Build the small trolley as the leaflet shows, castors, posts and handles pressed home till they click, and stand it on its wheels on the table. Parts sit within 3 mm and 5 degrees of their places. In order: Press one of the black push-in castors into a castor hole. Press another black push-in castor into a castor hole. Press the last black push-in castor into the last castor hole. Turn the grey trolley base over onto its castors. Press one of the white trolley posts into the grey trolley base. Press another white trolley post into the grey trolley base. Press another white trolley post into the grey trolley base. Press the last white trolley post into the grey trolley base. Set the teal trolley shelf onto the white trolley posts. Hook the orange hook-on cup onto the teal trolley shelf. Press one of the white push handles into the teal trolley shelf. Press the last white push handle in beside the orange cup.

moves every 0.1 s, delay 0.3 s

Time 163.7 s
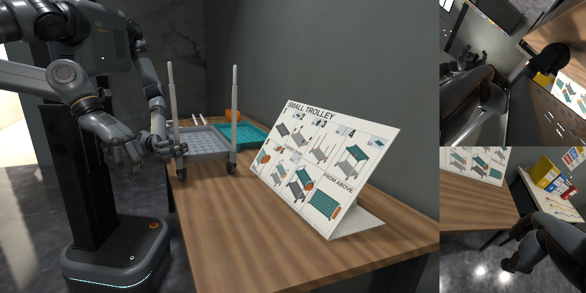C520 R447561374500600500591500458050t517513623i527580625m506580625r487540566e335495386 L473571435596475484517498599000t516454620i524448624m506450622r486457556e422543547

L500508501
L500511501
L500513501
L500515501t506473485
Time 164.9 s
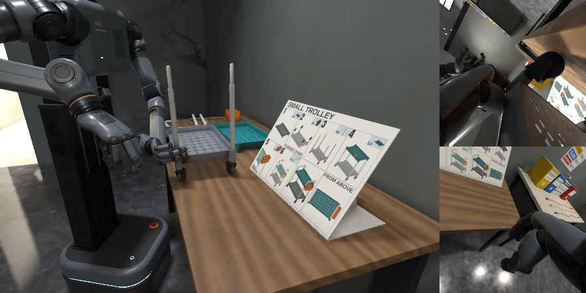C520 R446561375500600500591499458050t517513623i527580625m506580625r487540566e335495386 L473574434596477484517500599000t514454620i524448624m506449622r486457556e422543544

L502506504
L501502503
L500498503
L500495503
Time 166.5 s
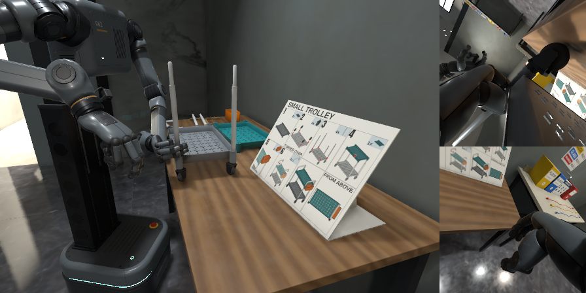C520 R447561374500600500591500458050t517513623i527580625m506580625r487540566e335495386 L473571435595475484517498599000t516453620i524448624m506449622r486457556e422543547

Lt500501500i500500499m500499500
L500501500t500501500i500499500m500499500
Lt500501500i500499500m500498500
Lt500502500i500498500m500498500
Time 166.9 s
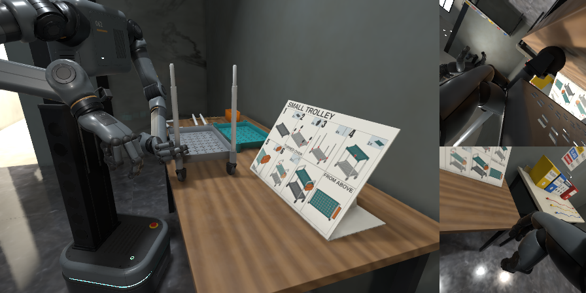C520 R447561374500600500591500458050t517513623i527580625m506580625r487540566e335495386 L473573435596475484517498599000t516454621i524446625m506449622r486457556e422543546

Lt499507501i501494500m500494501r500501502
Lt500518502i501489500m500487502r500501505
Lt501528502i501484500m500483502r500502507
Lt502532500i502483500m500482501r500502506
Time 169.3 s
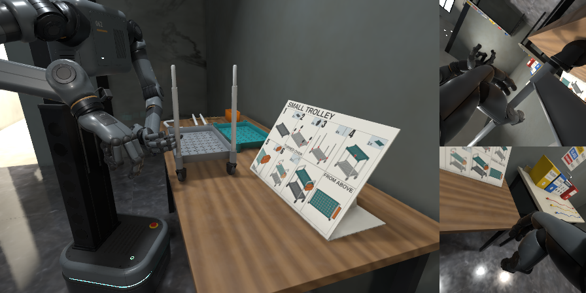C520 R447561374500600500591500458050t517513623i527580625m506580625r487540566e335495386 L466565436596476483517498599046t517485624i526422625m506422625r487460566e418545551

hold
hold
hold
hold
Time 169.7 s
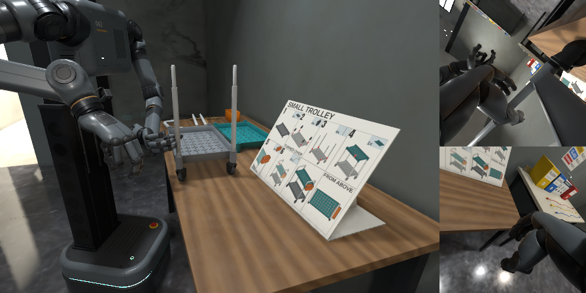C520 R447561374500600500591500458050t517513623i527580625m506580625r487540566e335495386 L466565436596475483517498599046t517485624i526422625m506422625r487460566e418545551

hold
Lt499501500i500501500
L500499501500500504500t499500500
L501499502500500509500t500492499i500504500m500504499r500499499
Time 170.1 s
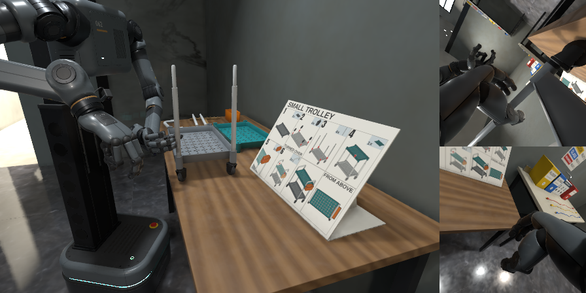C520 R447561374500600500591500458050t517513623i527580625m506580625r487540566e335495386 L466565436596475483517498599046t517485624i526422625m506422625r487460566e418545551

L501498502500500511500t500498500i500502500m500502500r500500501e489504507
L501498502500501510500t500495500i500505500m500505500r500500501
L502498502500501510500t500496500i500505500
L502498502500500510500i500505500m500505500
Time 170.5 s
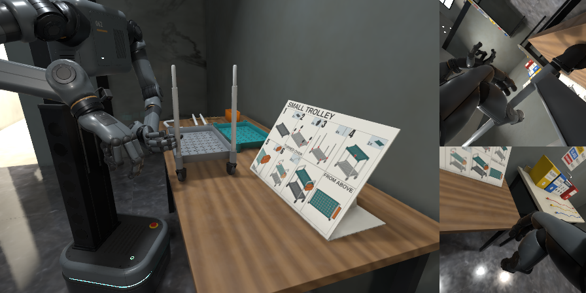C520 R447561374500600500591500458050t517513623i527580625m506580625r487540566e335495386 L466565436597484483517500599040t517481624i526425625m506424624r487460566e417545552

L501499501500500506500t500496500i500505500m500504500
L500499500t500496500i500505500m500504500
Lt500496500i500505500m500504500
Lt500495500i500505500m500504500
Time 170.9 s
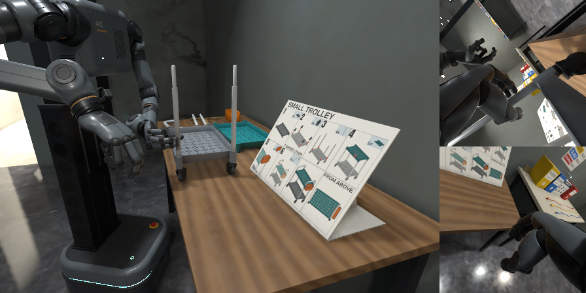C520 R447561374500600500591500458050t517513623i527580625m506580625r487540566e335495386 L467564437598498483517502598031t517477624i526430625m506429624r487460567e412547555

Lt500496500i500505500m500504500
Lt500496500i499505500m500504500
Lt500495500i499506500m500505500
Lt500495500i500501500m500505500
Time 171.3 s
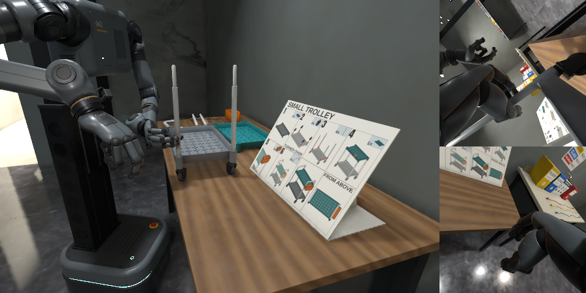C520 R447561374500600500591500458050t517513623i527580625m506580625r487540566e335495386 L467564437598498482518502598020t517472624i525436625m506434624r487460567e412547555

Lt500500499m500505500
Lt501492498i499507498m500503499
Lt502478492i499515495m500509495r500500497
Lt504466485i498520492m500514492
Lt505463483i498521492m500515492r500500497
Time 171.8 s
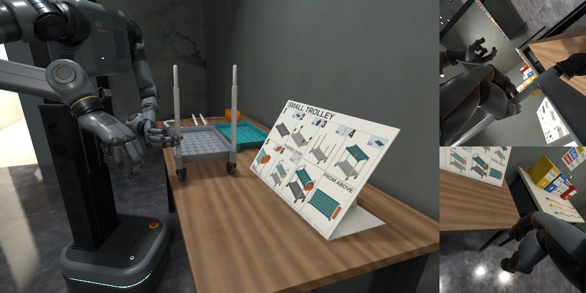C520 R447561374500600500591500458050t517513623i527580625m506580625r487540566e335495386 L467564436598498482518502598014t517470624i525438625m506439625r487460567e412547555

L500500499502500500500t505464483i498521491m500515492r500500497
L499501498504500499500t505465483r500500497
L499503499r500500497
L500506500r500500497
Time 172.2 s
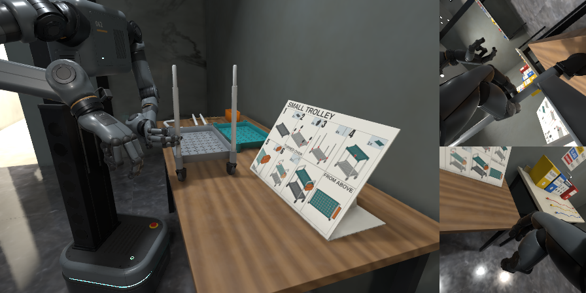C520 R447561374500600500591500458050t517513623i527580625m506580625r487540566e335495386 L467564436598498482518502598010t517467623i525440625m506440624r487460564e412547555

L500509500
L500511501r500499498
L501513502
L501514502
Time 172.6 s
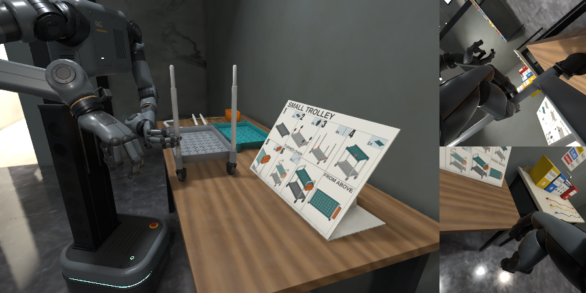C520 R447561374500600500591500458050t517513623i527580625m506580625r487540566e335495386 L466565436598498482518499598010t516467623i525440625m506440624r487460560e411547554

L500514502r500499498
hold
hold
L501512502
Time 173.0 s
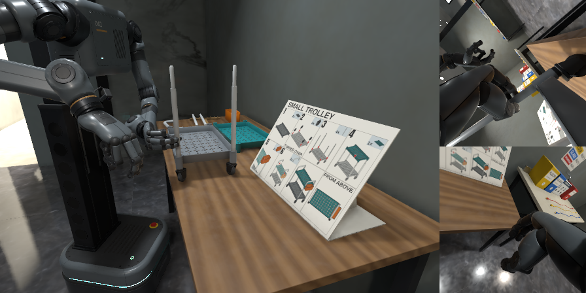C520 R446561374500600500591500458050t517513623i527580625m506580625r487540566e335495386 L466566436598497482518500598010t514467623i525440625m506440624r487459558e413547553

hold
L501509502
L501505502
L501502502
L500499501
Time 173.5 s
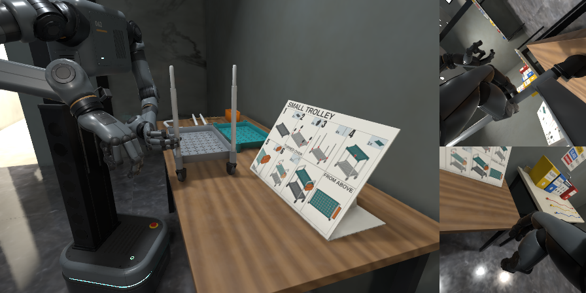C520 R446561374500600500591500458050t517513623i527580625m506580625r487540566e335495386 L466566436598497482518500598010t513467623i525441625m506440624r487458556e413547553

L500496501
L500494501
L500494500
hold
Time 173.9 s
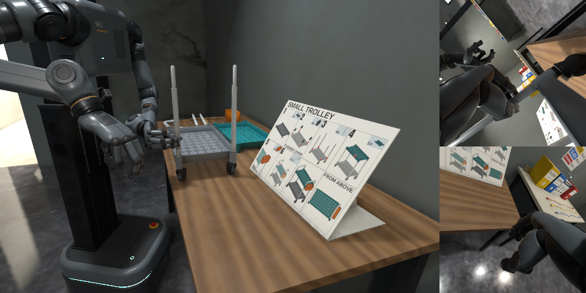C520 R447561374500600500591500458050t517513623i527580625m506580625r487540566e335495386 L466565436598498482518499598010t514467623i525440625m506440624r487458556e412547554

Lt505465483r500499500
hold
hold
hold
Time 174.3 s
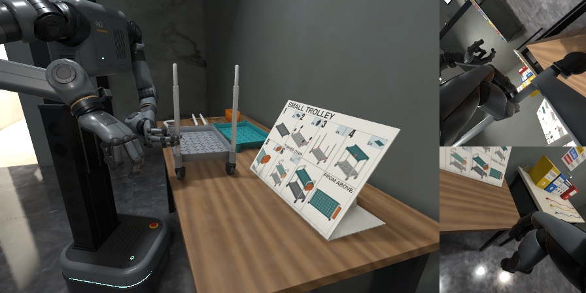C520 R447561374500600500591500458050t517513623i527580625m506580625r487540566e335495386 L466564436598498482518498598010t515467623i525440625m506440624r487458556e411547554

L503500501
L507500502
L509501502
L508501502
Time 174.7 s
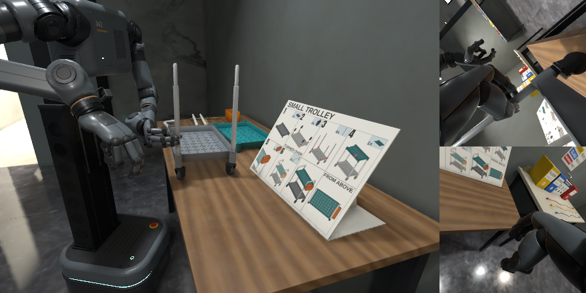C520 R447561374500600500591500458050t517513623i527580625m506580625r487540566e335495386 L467564436598498482518499598010t514467623i525440625m506440624r486457556e411547554

L505503502
L502505501
hold
hold
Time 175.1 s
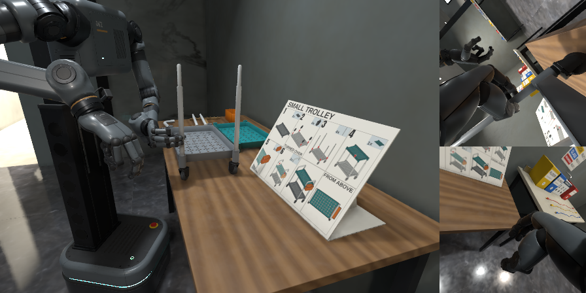C520 R447561374500600500591500458050t517513623i527580625m506580625r487540566e335495386 L470564437598498482518499598010t514467623i525440625m506440624r486457556e413547554

Lt504473489i499516494m500512494
Lt501491497i500506498m500504498
Lt500501500i500499500m500499500
Lt500501500i500499500m500499500
Lt500501500i500499500m500499500
Lt500502500i500498500m500498500
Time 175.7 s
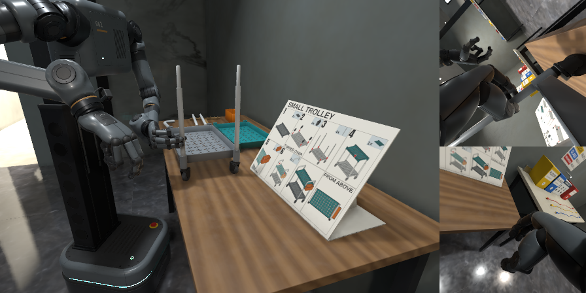C520 R447561374500600500591500458050t517513623i527580625m506580625r487540566e335495386 L470565437598498482517499598012t514468623i525439625m506439624r486457556e414546554

Lt501505500i501493500m500494500r500501502
Lt502508500i501491499m500491500r500501505
Lt502506500i501494499m500494500r500502506
Lt502503500r500502506
L498500501t501502500i500499500m500499500r500501505
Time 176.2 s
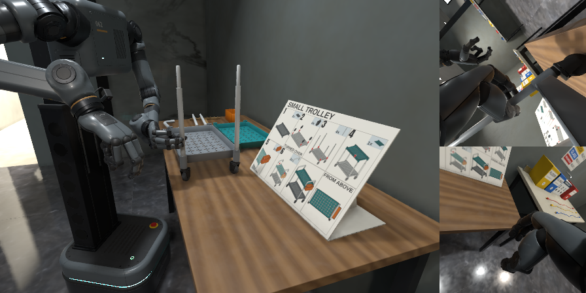C520 R447561374500600500591500458050t517513623i527580625m506580625r487540566e335495386 L470565437598498482518498598022t514473623i525434625m506434624r487458558e414546554

L487500503i500498500m500498500
L474499505t500503500i500497500m500497500r500500502
L468498509500499499500i500498500
L471496514501498499500
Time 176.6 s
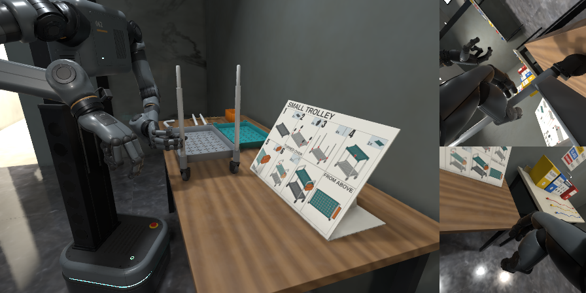C520 R447561374500600500591500458050t517513623i527580625m506580625r487540566e335495386 L470565437598498482518498598031t516477623i526429625m506429624r487460565e413547555

L488492527502496498500
L506487540504493497500e480498529
L516485547505492497500
L517484547504491497500
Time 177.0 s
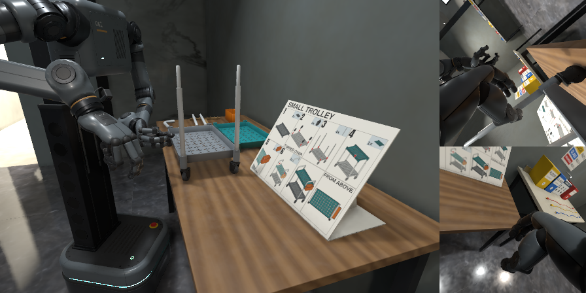C520 R447561374500600500591500458050t517513623i527580625m506580625r487540566e335495386 L457564442599498484516497599036t516480623i526427625m506427624r487460566e406548559

L517484546504491497500
L517484546504491497500
L516483546504491498500
L516482546504491499500
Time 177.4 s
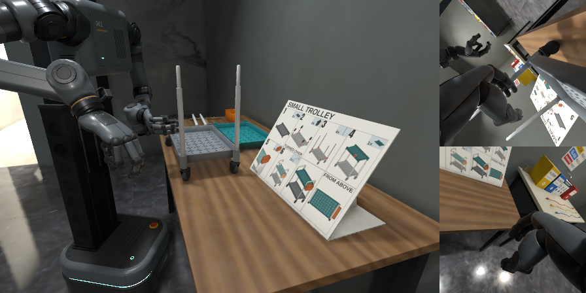C520 R447561374500600500591500458050t517513623i527580625m506580625r487540566e335495386 L464558462600495496504490599036t516480623i526427625m506427624r487460566e398546572

L516482547504491499500
L515482546504491500500
L515482546503490501500
L515483547502490502500
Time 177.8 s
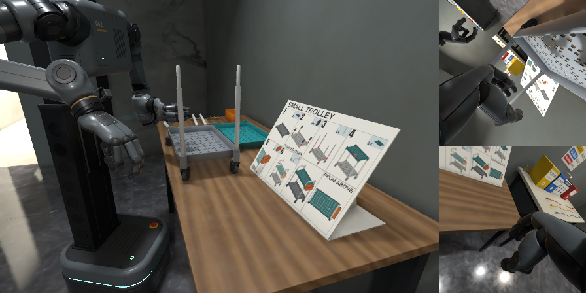C520 R447561374500600500591500458050t517513623i527580625m506580625r487540566e335495386 L471550483599493507491484598036t516480623i526427625m506427624r487460566e392542584

L515484547502491503500
L515485547501491505500
L515487547499490506500
L515490548498489507500e494484518
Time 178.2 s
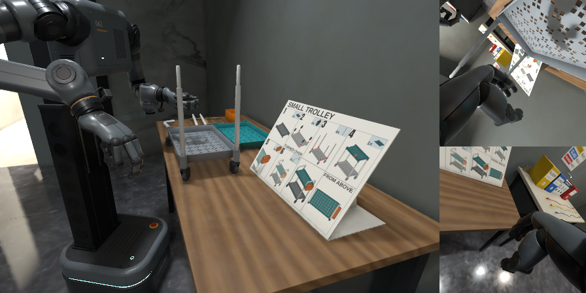C520 R447561374500600500591500458050t517513623i527580625m506580625r487540566e335495386 L477543504598495520479479596036t516480623i526427625m506427624r487460566e387536594

L515494549496489509500
L514497550494488510500
L512501549492488510500
L511504547491488510500
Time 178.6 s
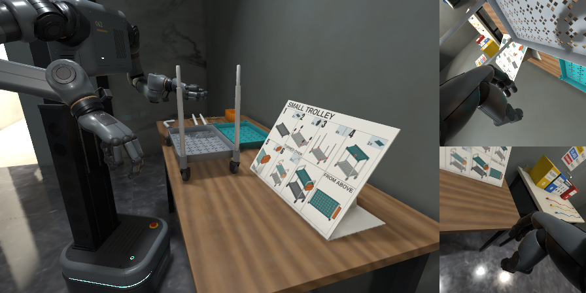C520 R447561374500600500591500458050t517513623i527580625m506580625r487540566e335495386 L483538525594505534468478592036t516480623i526427625m506427624r487460566e383529603

L508508544489488510500
L505511540488488510500
L504512539488489509500
L503512537488489508500
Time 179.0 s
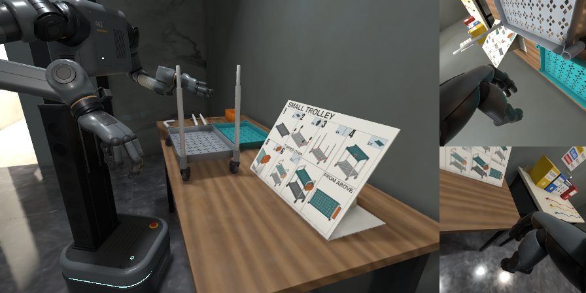C520 R447561374500600500591500458050t517513623i527580625m506580625r487540566e335495386 L488539546585524546457483588036t516480623i526427625m506427624r487460566e379521610

L500513536488488508500
L498514534487488507500
L497514532487489506500
L495514532487488506500
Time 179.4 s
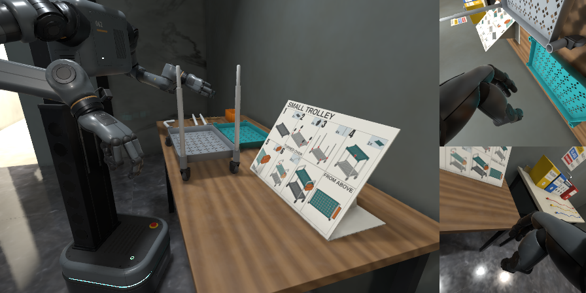C520 R447561374500600500591500458050t517513623i527580625m506580625r487540566e335495386 L489545563572544553444493583036t516480623i526427625m506427624r487460566e372515612

L494514531487488505500
L493515530487488504500e486494497
L492514529486488504500e487494497
L492514529486488504500e486496495
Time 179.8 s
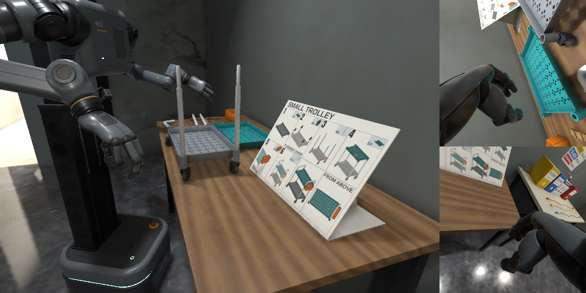C520 R447561374500600500591500458050t517513623i527580625m506580625r487540566e335495386 L487552577558562553431503572036t516480623i526427625m506427624r487460566e366513611

L490514528487488503500e486498493
L489513527487488503500e486498493
L488513527487488502500
L487512526487488502500
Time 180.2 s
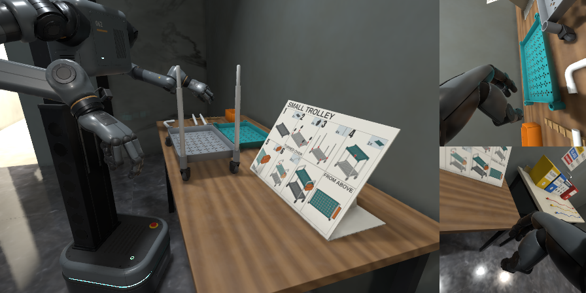C520 R447561374500600500591500458050t517513623i527580625m506580625r487540566e335495386 L484559589545575547419512558036t516480623i526427625m506427624r487460566e360511609

L485512524487488501500
L484512523486487501500
L484512523487487500500
L484511523487488500500
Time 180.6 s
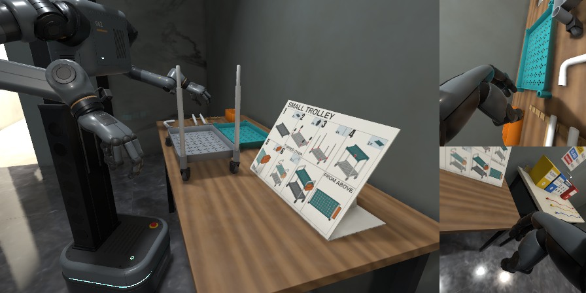C520 R447561374500600500591500458050t517513623i527580625m506580625r487540566e335495386 L478565600535586538410519539036t516480623i526427625m506427624r487460566e354509606

L483512523487488500500
L483512523487487500500
L483512522487487500500
L483512522487487500500
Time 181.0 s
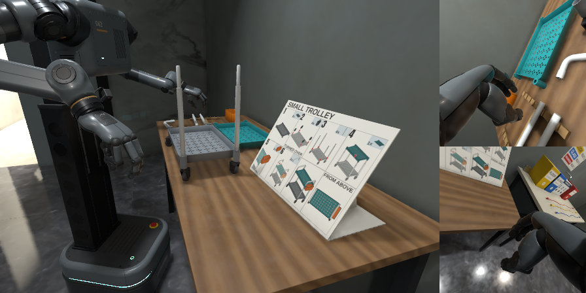C520 R447561374500600500591500458050t517513623i527580625m506580625r487540566e335495386 L471570609529592527405524520036t516480623i526427625m506427624r487460566e348508602

L483511523488487500500
L484511521488488500500
L490507513493493501500
hold
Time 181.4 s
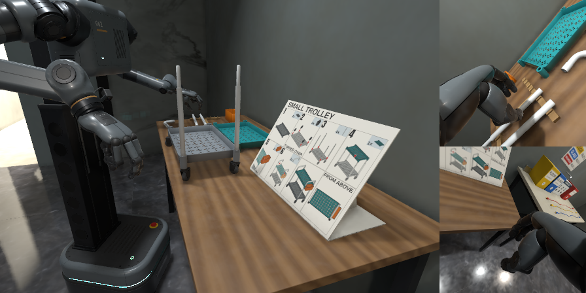C520 R447561374500600500591500458050t517513623i527580625m506580625r487540566e335495386 L463576619525596511404526493036t516480623i526427625m506427624r487460566e344507600

L500500500500500500500
hold
hold
L505519499500498500500
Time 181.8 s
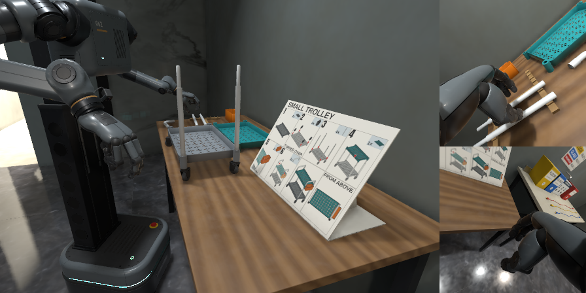C520 R447561374500600500591500458050t517513623i527580625m506580625r487540566e335495386 L460579624524597504405524483036t516480623i526427625m506427624r487460566e343505600

L510537497
L510539496500498500500
L507532497
L503523499
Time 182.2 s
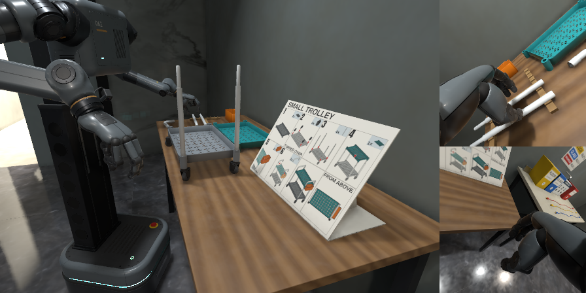C520 R447561374500600500591500458050t517513623i527580625m506580625r487540566e335495386 L461584623524597504405524481036t516480623i526427625m506427624r487460566e344508598

L500516500t501497500i500503500m500502500
L499510500t501495500i500505500m500505500
L500506500
Lt500497500i500505500m500505500
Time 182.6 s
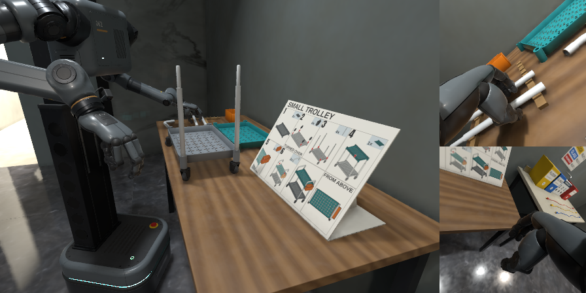C520 R447561374500600500591500458050t517513623i527580625m506580625r487540566e335495386 L464596622524597505405525480036t516480623i526427625m506427624r487460566e349520594

Lt500497500i500505500m500505500
Li500505500m500505500
Lt500497500i500505500m500505500
Lt500497500i500505500m500505500
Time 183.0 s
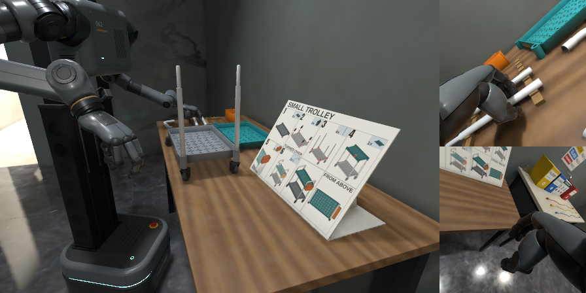C520 R447561374500600500591500458050t517513623i527580625m506580625r487540566e335495386 L464599622524597505405524480025t517475623i525433625m506433624r487460566e350521593

Lt500497500i500500499m500499500
Lt500497501i500499500m500498500
Lt500497500i500498500
Lt500496500
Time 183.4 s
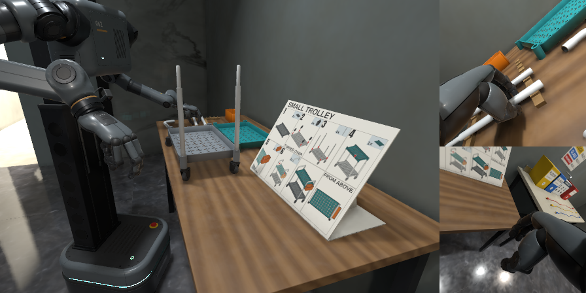C520 R447561374500600500591500458050t517513623i527580625m506580625r487540566e335495386 L464599622524597505405525480017t517472623i525439625m506438625r487460566e350521593

Lt500494500
hold
L500498500t501489496i499507498m500507497r500500499
L500492500t503477490i499515495m500514494r500500497
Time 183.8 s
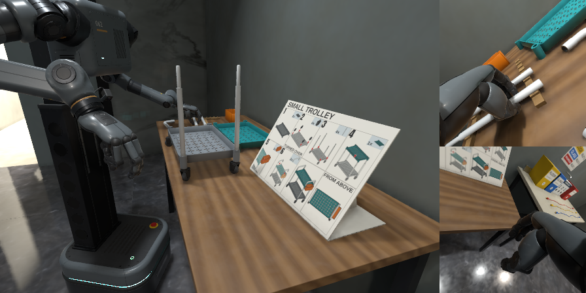C520 R447561374500600500591500458050t517513623i527580625m506580625r487540566e335495386 L464599622524597505405524480016t517468624i525436625m506436625r487460566e350521593

L500485500t504467483i498520492m500518491
L501477500m500517492r500500497
L501471500r500500497
L501469499r500500497
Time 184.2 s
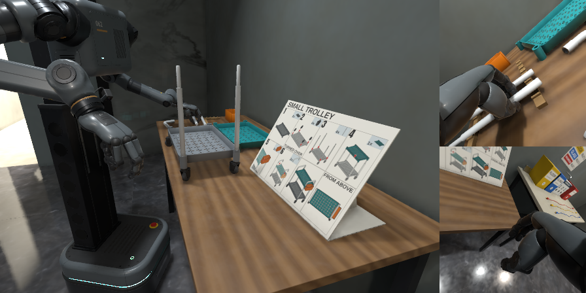C520 R447561374500600500591500458050t517513623i527580625m506580625r487540566e335495386 L464597622524597505405524480011t517465623i525438624m506437624r487460565e350520593

L500470499t505468484r500500497
L500481500
Lr500499497
hold
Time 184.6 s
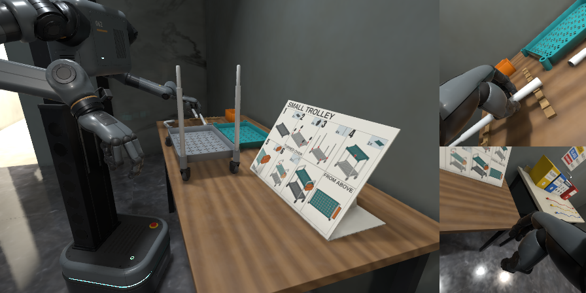C520 R447561374500600500591500458050t517513623i527580625m506580625r487540566e335495386 L464584622524597505405524480010t517464623i525438624m506438624r487460561e347515596

hold
L503497489506504497500r500499499
L505493478511508493500
L506491473513510492500
L506491473513510492500
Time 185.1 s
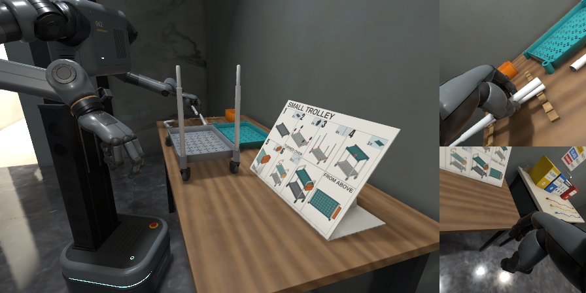C520 R447561374500600500591500458050t517513623i527580625m506580625r487540566e335495386 L464581622524597505405524480010t517464623i525438624m506438624r487459557e345512597

L506492474513510492500
L506493474513511492500
L506493474513511492500
L506493474513510491500
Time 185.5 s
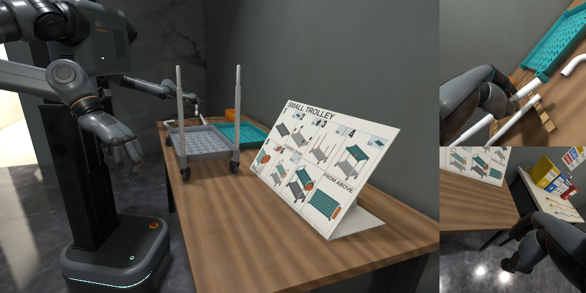C520 R447561374500600500591500458050t517513623i527580625m506580625r487540566e335495386 L466578612536592518407537498010t517464623i525438624m506438624r487458557e342518587

L506493475512510492500
L507493475512511492500
L507493475513511492500
L506493475513510492500
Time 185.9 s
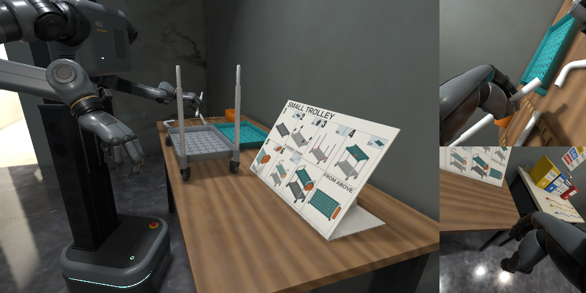C520 R447561374500600500591500458050t517513623i527580625m506580625r487540566e335495386 L470574601550581529414546520010t517464623i525438624m506438624r487458557e340522576

L506493475512510492500
L506494475512510492500
L506494475513511492500
L506493476513511491500
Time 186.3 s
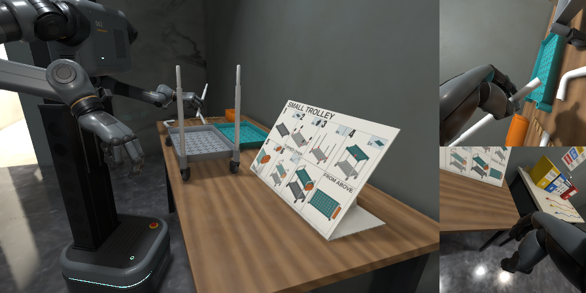C520 R447561374500600500591500458050t517513623i527580625m506580625r487540566e335495386 L473570591564568535424550542010t517464623i525438624m506438624r487458557e340525569

L506493476513510491500
L507493476513510492500
L507494476512511492500
L507494476512511492500
